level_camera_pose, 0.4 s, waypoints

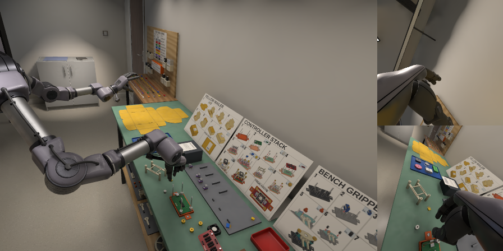R -30 619 756, -1 100 0, 19 0 98, 19, tips 15 30 124, 22 64 125, 5 64 125, -11 40 66, -27 38 59. L -343 439 1495, 62 23 75, -35 94 0, 96, tips 15 12 123, 26 -105 124, 5 -106 125, -16 -106 122, -40 -102 103. Base. Camera 727, 3 44 90, 100 -7 0
R492655439499600500519500598019t500500500i500500500m500500500r500500500l500500500 L414610624562523575465594500096t500500500i500500500m500500500r500500500l500500500 B500500500

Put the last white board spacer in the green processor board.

R488670440500600500523500597019
